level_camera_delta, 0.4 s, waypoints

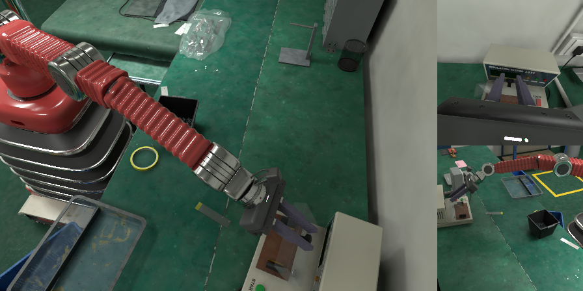R 198 684 245, 75 58 -31, -39 0 -92, 32. Camera 827, 0 81 59, 100 0 0

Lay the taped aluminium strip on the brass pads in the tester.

R462476519503501506512
